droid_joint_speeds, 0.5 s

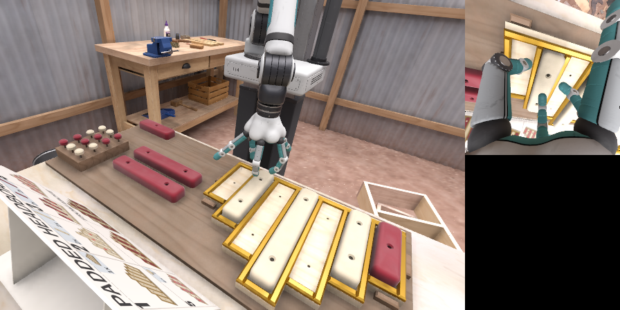R joints -29 31 121 0 28 -23, 445 220 104, 0 0 -100, 62 79 1, 65, tips 0 -41 147, 113 -37 129, 24 33 146, -24 33 146, -113 -36 129. Torso joints 718. Base. Camera 961 424 474, -73 -41 -54, -54 84 9

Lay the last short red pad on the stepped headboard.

[0.53, -0.18, 0.35, 0.01, -0.18, -0.06, 0.58, 0.000, 0.000, 0.000, 0.000, 0.000, 0.000, 0.000, 0.000, 0.000, 0.000, 0.000, 0.000, 0.000, 0.000, 0.000, 0.000, 0.000, 0.000, 0.000]
